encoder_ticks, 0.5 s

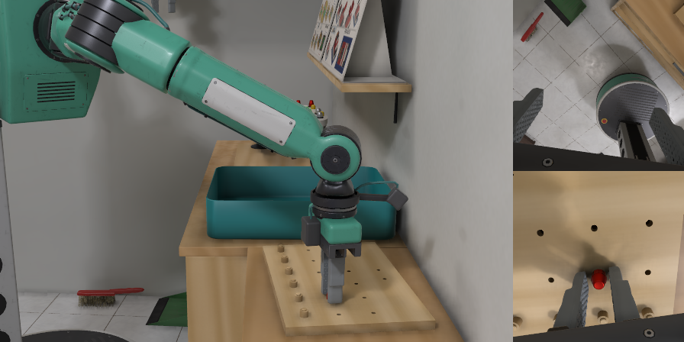R joints 79 105 -110 68 -74 63 -19, 223 -877 28, 0 0 -100, -39 -92 0, 23. L joints 142 53 -125 94 120 -98 33, 552 371 437, 0 0 -100, 0 -100 0, 110. Torso joints 612. Base. Camera -349 -1546 431, 53 81 -24, 84 -55 0
2944,3241,795,2817,1204,2763,1833,23,3668,2649,625,3115,3408,937,2428,110,612,0,0,2048

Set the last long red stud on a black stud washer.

2943,3242,798,2819,1202,2766,1829,0,3668,2649,625,3115,3408,936,2428,110,612,0,0,2048
